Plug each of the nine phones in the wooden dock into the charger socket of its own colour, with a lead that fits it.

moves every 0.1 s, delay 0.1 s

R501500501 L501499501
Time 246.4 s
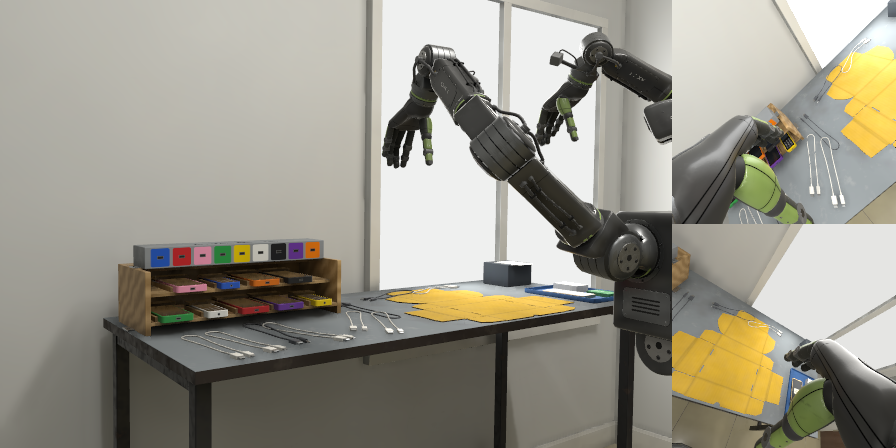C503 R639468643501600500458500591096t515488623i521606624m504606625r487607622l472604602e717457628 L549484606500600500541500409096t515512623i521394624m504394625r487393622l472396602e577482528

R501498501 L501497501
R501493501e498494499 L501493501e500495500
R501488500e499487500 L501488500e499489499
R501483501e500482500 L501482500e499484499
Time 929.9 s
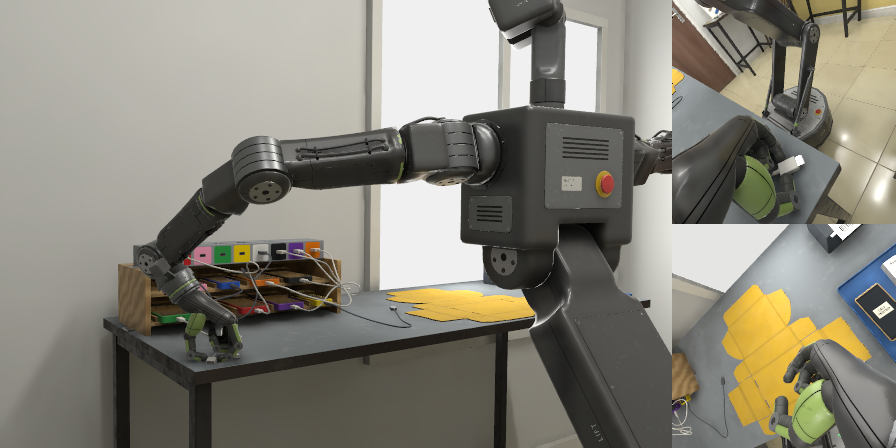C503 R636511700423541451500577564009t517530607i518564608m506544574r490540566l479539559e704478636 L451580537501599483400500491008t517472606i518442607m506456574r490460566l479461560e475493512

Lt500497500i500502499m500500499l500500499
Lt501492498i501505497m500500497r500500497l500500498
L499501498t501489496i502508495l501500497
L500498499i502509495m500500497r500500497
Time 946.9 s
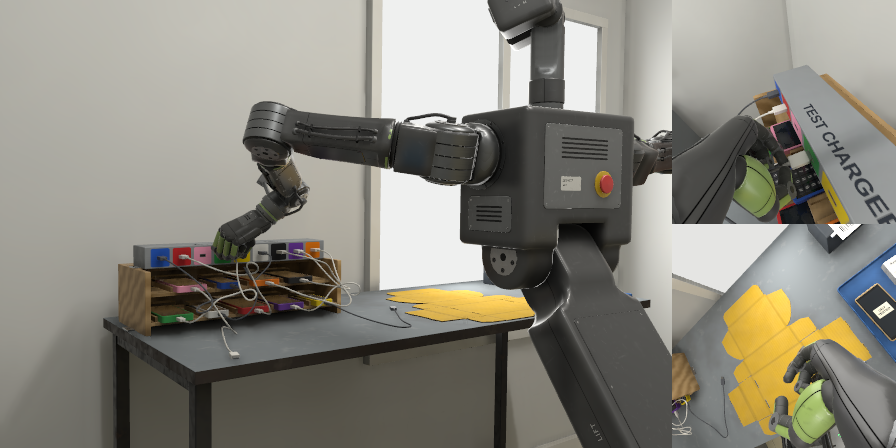C503 R636511700423541451500577564009t517530607i518564608m506544574r490540566l479539559e704477636 L444542620474589537582500557000t518463607i519447609m506457574r490460566l479461560e475474545

Lt500495500i500502499
Lt500497498i501504497
Lt501493496i502508495m500500498r500500497l500500498
Lt502489493i503512492m500500497l501500497
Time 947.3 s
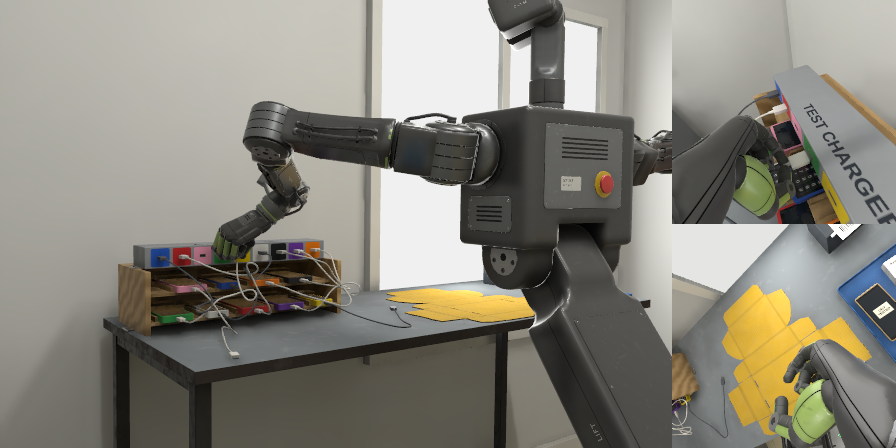C503 R636511700423541451500577564009t517530607i518564608m506544574r490540566l479539559e704477636 L444542620474589537582500557000t518461607i519447609m506457574r490460566l479461560e475474545

Lt501490494i501511493m500500497r500500497
L499499501i501511493m500500497r500500497l501499497e501498503
L498499503t500494497i501507496m500500497r500500497e502496505
L497499505t500495498i501506497m500500497r500500497l500500498
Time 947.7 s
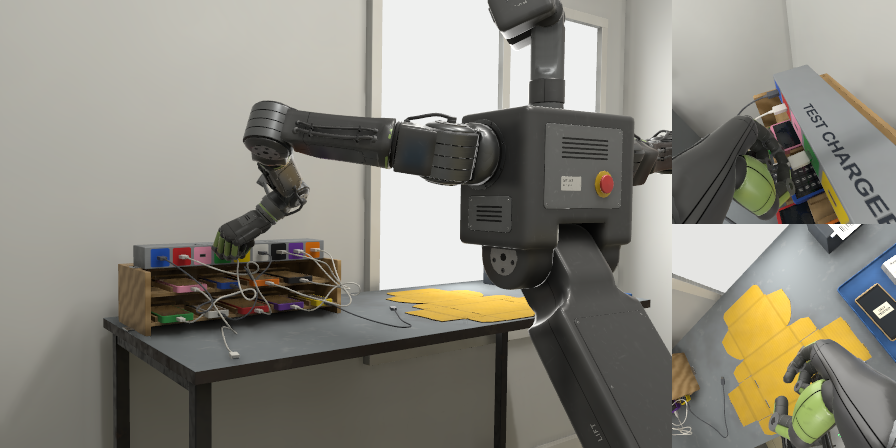C503 R636511700423541451500577564009t517530607i518564608m506544574r490540566l479539559e704477636 L444542620474589537582500557000t518459605i519450608m506456570r490460562l479460556e476474545

L496498508t501494497i501507496m500500497r500500497l500500498
L495498511t501493496i501508495m500500497l500500498
L495499512t501492495i502509494m500500497r500499497l500499498
L494499512t501491495i502510494m500500497l500499498
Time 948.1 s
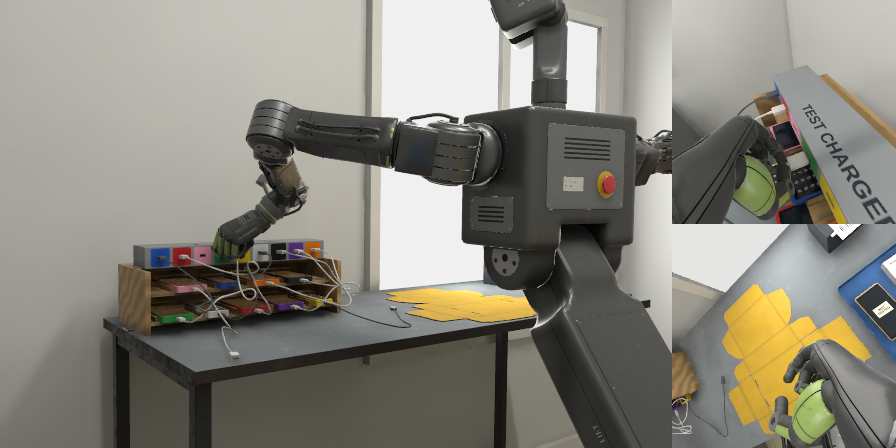C503 R636511699423541451500576564009t517530607i518564608m506544574r490540566l479539559e704477636 L443542621474589537582500557000t518459605i519449607m506456565r490460558l479460553e476474548

L495499511m500499498
L496498511i502511494m500499498r499499499l500499499
Lm500499499l500499499
Lr500499499
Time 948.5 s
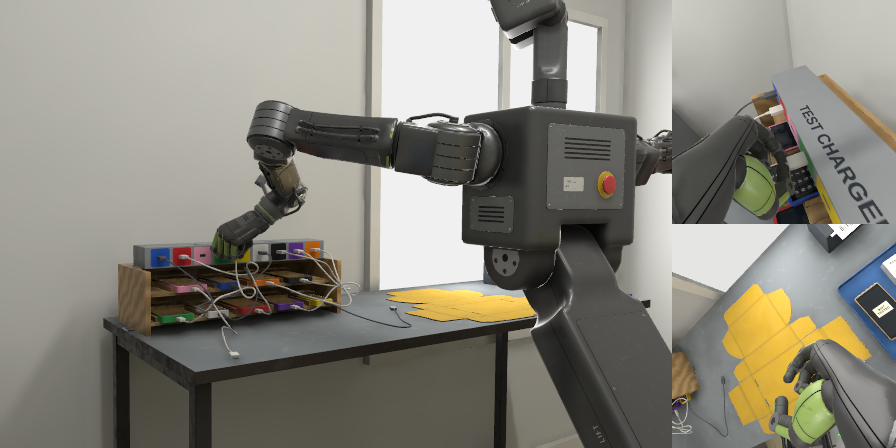C503 R636511699423541451500576565009t517530607i518564608m506544574r490540566l479539559e704478636 L443542621474589537582500558000t518459605i520449607m506455563r490458556l478458551e476474548

Lr500498499
hold
L498498507
L500498503
L501498501
L501498499
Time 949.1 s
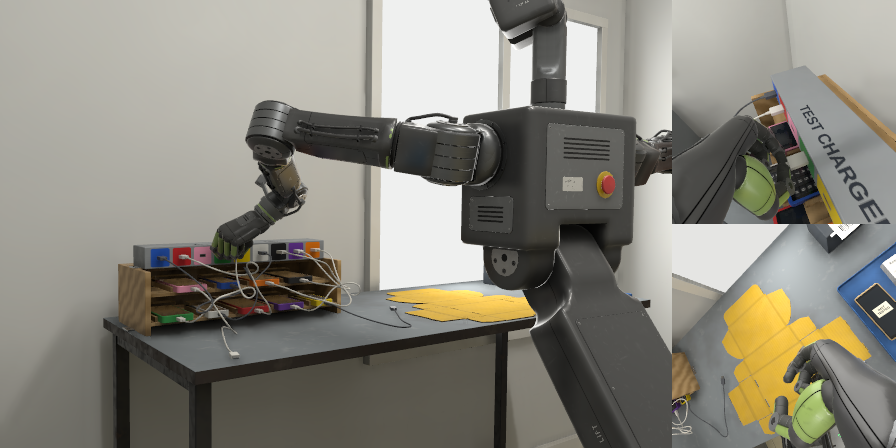C503 R636511699423541451500577564009t517530607i518564608m506544574r490540566l479539559e704477636 L443542621474589537582500557000t518459605i520449607m506455563r490457556l478458551e476474547

L501498499t501496497i501505496m500501502r500501502l500501501
Lt500505501i499494499m500501506r500502505l501502505
Lt499511502i498487500m500503508r500504507l501502507
Lt500513503i498486501m500501508r500502507l501502506
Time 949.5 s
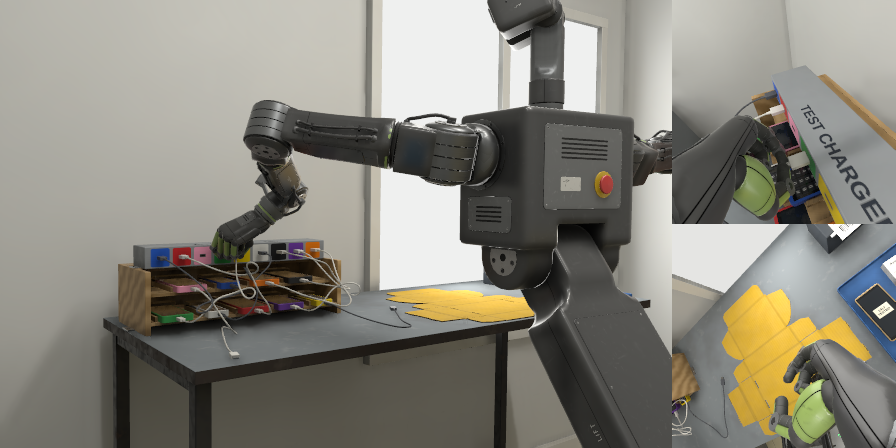C503 R636511700423541451500577564009t517530607i518564608m506544574r490540566l479539559e704478636 L443542621474589537582500557000t518461605i519446607m506456567r490458559l478460554e476474546

Lt500510502i498491501m500500506l500501504
Lt500504500r500499503
Lt500500499r500500502
L501498498i500501500
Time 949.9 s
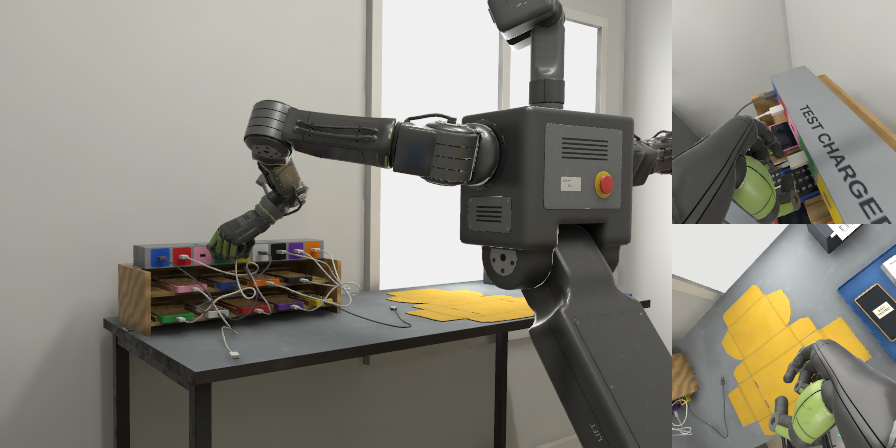C503 R636511700423541451500577564009t517530607i518564608m506544574r490540566l479539559e704478636 L443542621474589537582500557012t517472607i517434608m507457574r490460565l478461559e476474546

L502495497i500501500
L503492495
L504490492
L505491490
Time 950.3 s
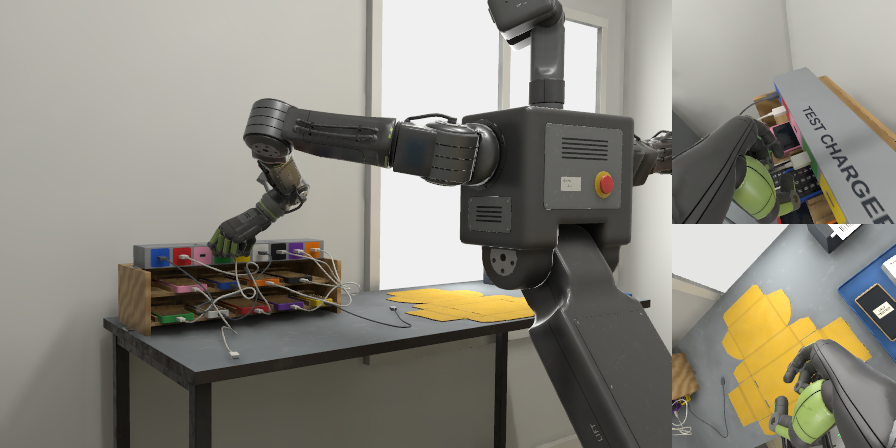C503 R636511700423541451500577564009t517530607i518564608m506544574r490540566l479539559e704478636 L444540620474589537582500557011t517471606i517435608m507457574r490460566l478461559e476473545

L503494493
L501498497
hold
hold
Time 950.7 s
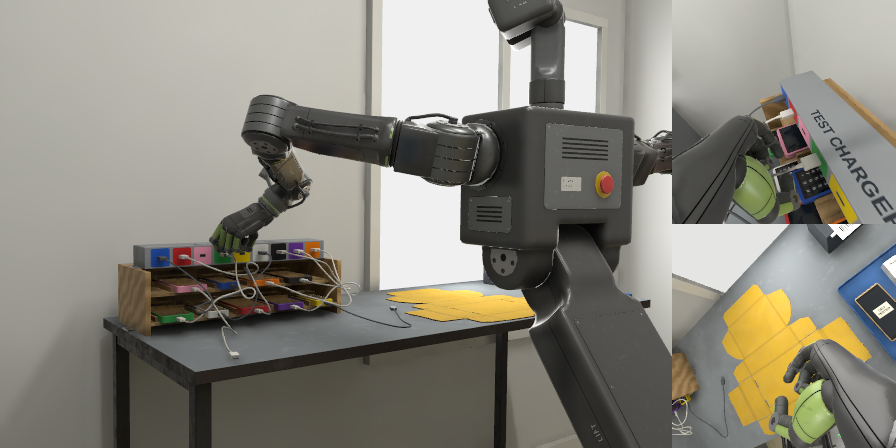C503 R636511700423541451500577564009t517530607i518564608m506544574r490540566l479539559e704478636 L445537617474589537582500557011t517471606i517435608m507457574r490460566l478461559e475472542

L507497489
L513494480
L515491475501497500500
L514491473501492500500t500503500i500497500
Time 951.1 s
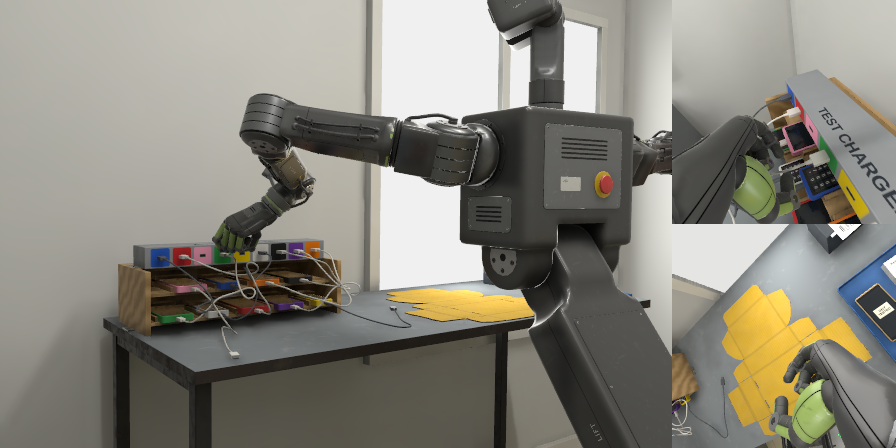C503 R636511700423541451500577564009t517530607i518564608m506544574r490540566l479539559e704478636 L449536612474589537582500557011t517471606i517435608m507457574r490460566l478461559e474471536

L510491474500483500500
L505492475500475499500
L504495475500471499500e502496511
L504497474500469500500
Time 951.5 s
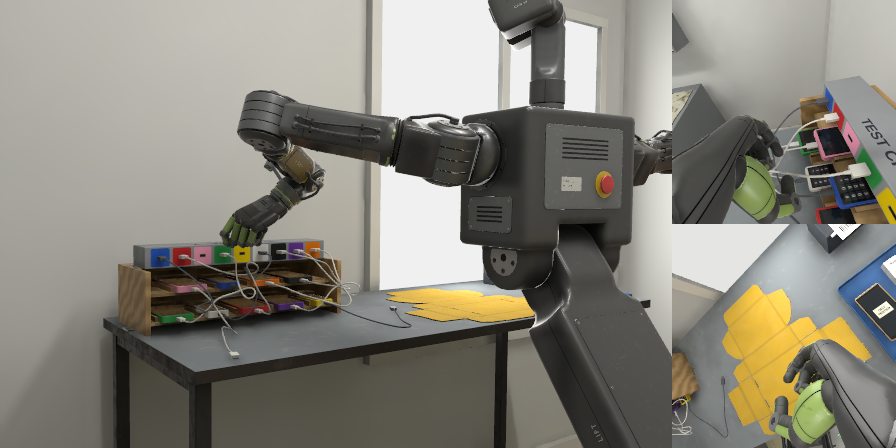C503 R636511700423541451500577564009t517530607i518564608m506544574r490540566l479539559e704477636 L453533601465589529562499578015t517474606i517432608m507457574r490460566l478461559e475470536

L503497473500469500500
L502498472500469500500
L502498472499470500500e502495506
L502498472500470500500e502493504
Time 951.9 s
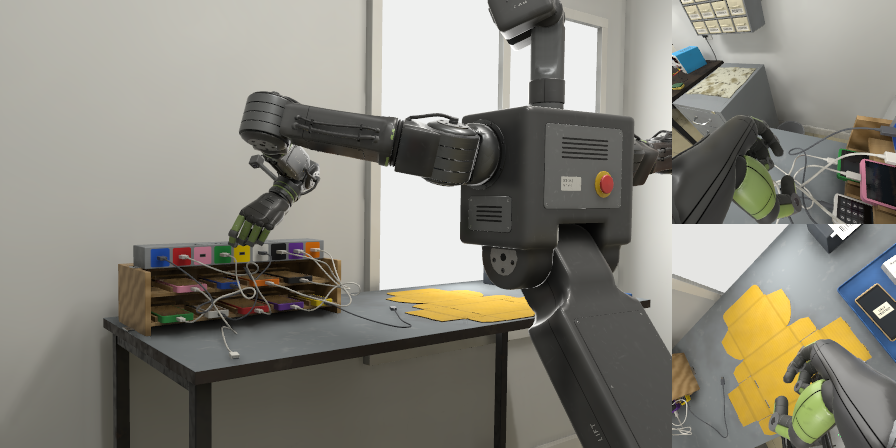C503 R636511700423541451500577564009t517530607i518564608m506544574r490540566l479539559e704478636 L454532588455589509519500598015t518474606i517432608m507457574r490460566l478461559e475470539

L502500473500469500500e500499499
L502504473500469500500e499502497
L501508474500470500500e499502497
L500511475500470500500e499504496
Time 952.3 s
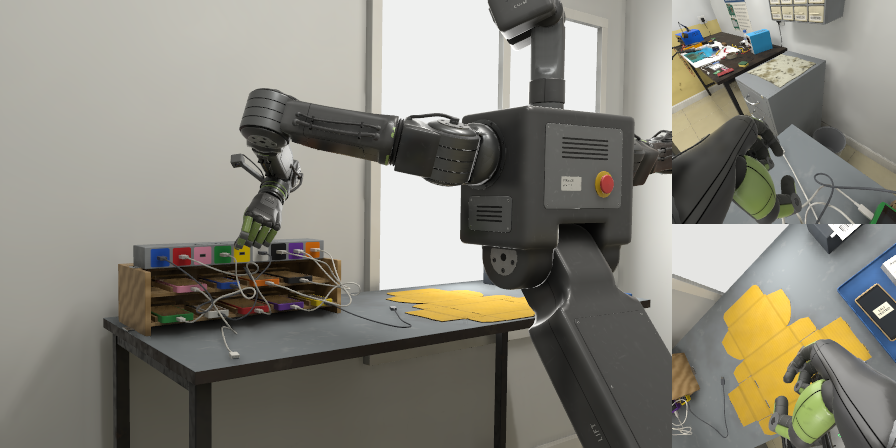C503 R636511700423541451500577564009t517530607i518564608m506544574r490540566l479539559e704477636 L455533576456589488473500596015t518474606i517432608m507457574r490460566l478461559e475470537

L500515478500470500500e498510496
L501518480500470500500e498511496
L500520481501470500500
L500521481501470500500
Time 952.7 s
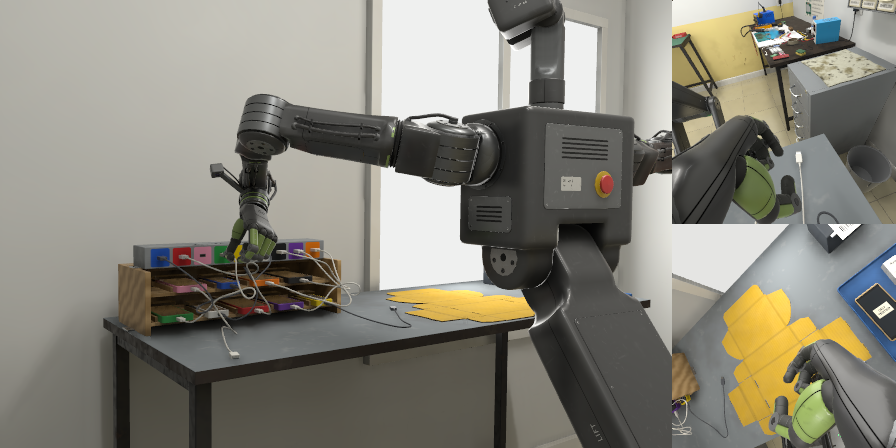C503 R636511700423541451500577564009t517530607i518564608m506544574r490540566l479539559e704478636 L455539567465589471437500577015t518474606i517432608m507457574r490460566l478461559e474473536

L500522482500470500500
L500522483500471500500
L499523485501471500500
L499525486501470500500
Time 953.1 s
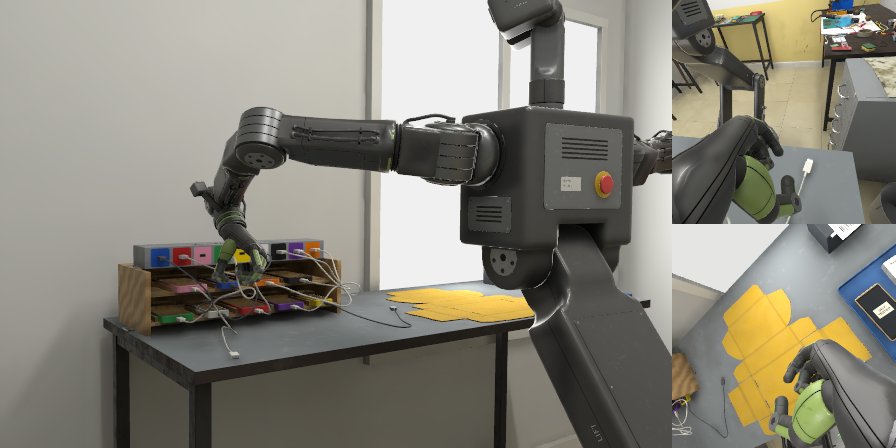C503 R636511700423541451500577564009t517530607i518564608m506544574r490540566l479539559e704478636 L456549559482589458409500541015t518474606i517432608m507457574r490460566l478461559e473479533

L499526488500470500500
L499525489500471500500
L499524490501472501500
L500523491501474501500
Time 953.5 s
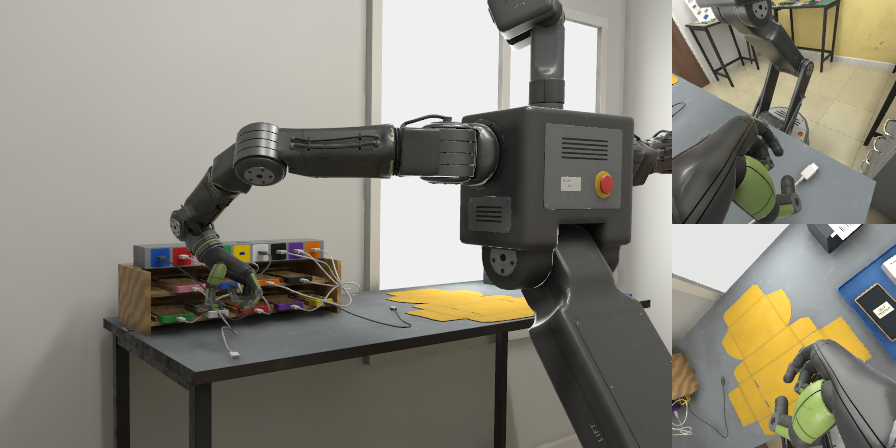C503 R636511700423541451500577564009t517530607i518564608m506544574r490540566l479539559e704478636 L456562554505589454401500490015t518474606i517432608m507457574r490460566l478461559e473488528

L500518492501479500500
L500514494501484500500
L500510496500488501500
L500507496500491501500
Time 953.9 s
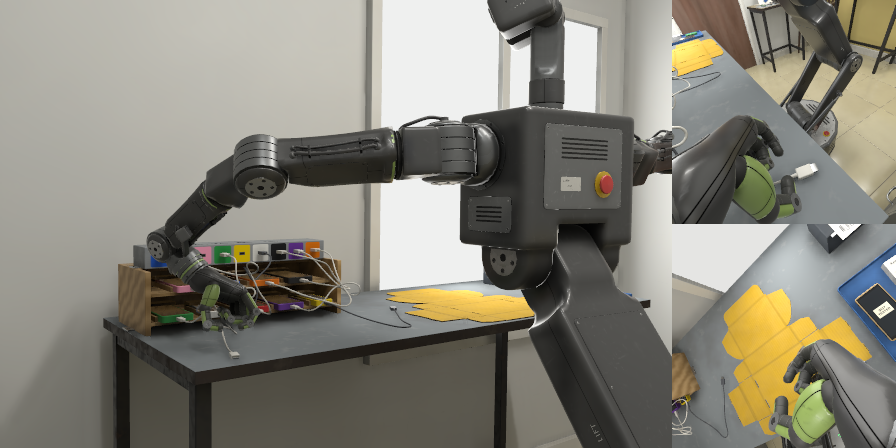C503 R636511700423541451500577564009t517530607i518564608m506544574r490540566l479539559e704478636 L456569551517589458407501463015t518474606i517432608m507457574r490460566l478461559e473492526

hold
L501500498500499500500
hold
hold
hold
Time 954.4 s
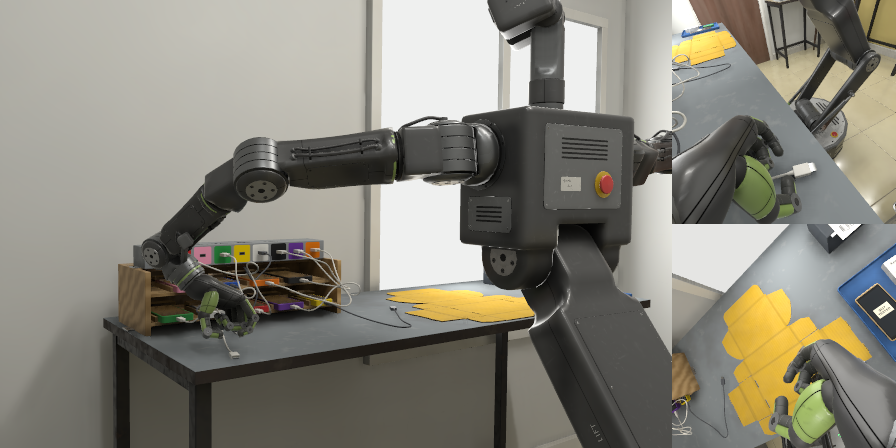C503 R636511700423541451500577564009t517530607i518564608m506544574r490540566l479539559e704478636 L456571550520589459411500455015t518474606i517432608m507457574r490460566l478461559e473493524

hold
L501499500
hold
L501499500
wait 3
L502502497506502502500
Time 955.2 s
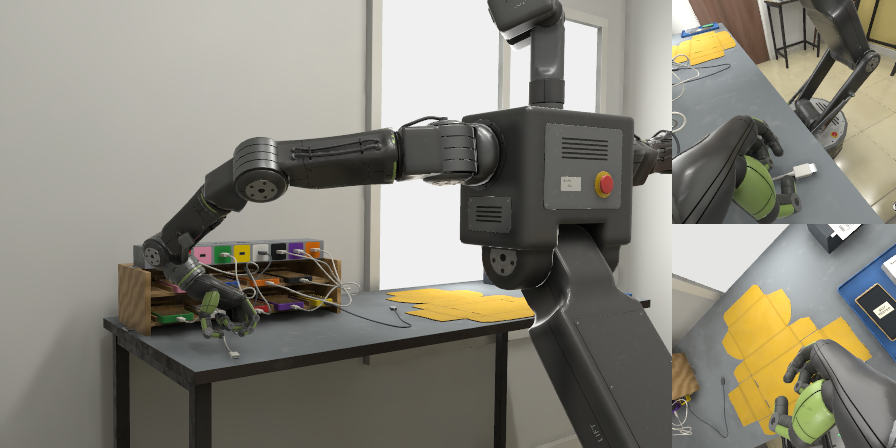C503 R636511700423541451500577564009t517530607i518564608m506544574r490540566l479539559e704478636 L456571550520589459411500455015t518474606i517432608m507457574r490460566l478461559e473493524

L503505494511504504500
L503505492512504505500
L504506492513504505500
L504508492512505505500
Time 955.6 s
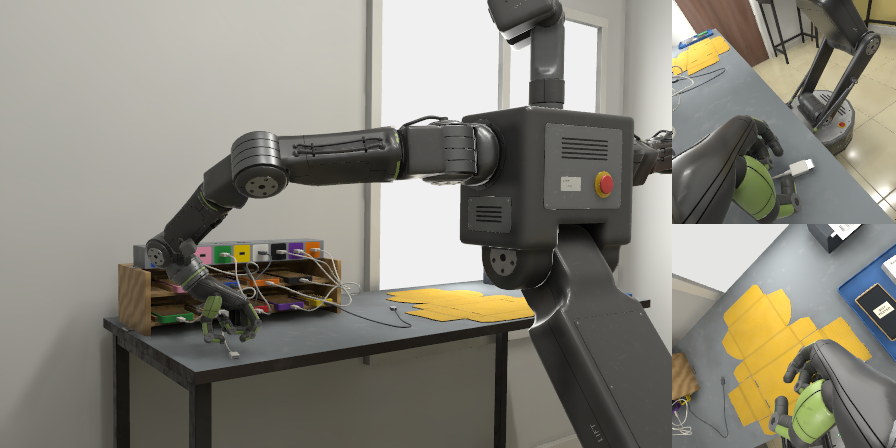C503 R636511699423541451500577564009t517530607i518564608m506544574r490540566l479539559e704478636 L457574548511596475408501461015t518474606i517432608m507457574r490460566l478461559e474491513

L503509493510504505500
L501509496506502503500
L501509498
L501508499
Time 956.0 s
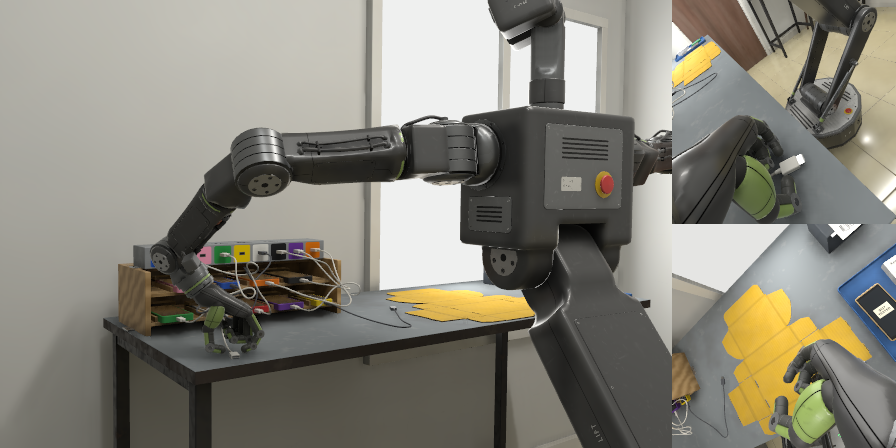C503 R636511700423541451500577564009t517530607i518564608m506544574r490540566l479539559e704477636 L458578547506598484407500464015t518474606i517432608m507457574r490460566l478461559e475490508

L500506499
L500504499
Lt499500501i499500501
hold
